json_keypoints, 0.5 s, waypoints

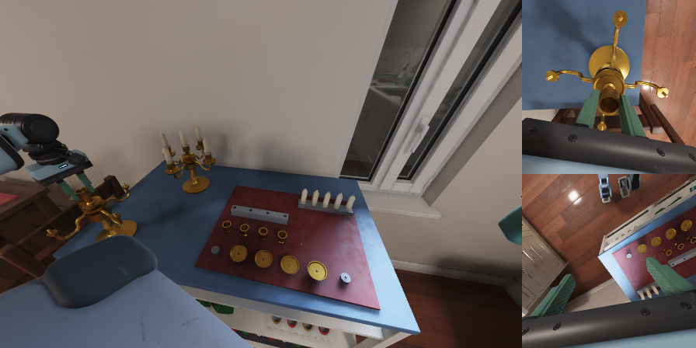R 334 -147 480, 0 0 -100, 0 100 0, 110. L 233 726 221, 0 1 -100, -100 -6 0, 30. Base. Head 30 36. Camera 164 43 589, 70 40 -59, 50 -87 0
{"right": {"points": [333.8, -147.2, 599.8, 334.1, -211.9, 479.6, 334.4, -81.9, 480.0]}, "left": {"points": [233.2, 725.0, 341.4, 208.1, 724.2, 221.4, 258.2, 727.3, 221.4]}, "base": [0.0, 0.0, 0.000], "head": [0.525, 0.635]}

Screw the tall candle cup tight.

{"right": {"points": [334.0, -147.3, 600.5, 334.2, -212.2, 480.5, 334.3, -82.2, 480.6]}, "left": {"points": [235.3, 725.8, 342.3, 228.6, 735.2, 222.4, 239.9, 718.7, 222.2]}, "base": [-0.2, -0.1, 0.000]}
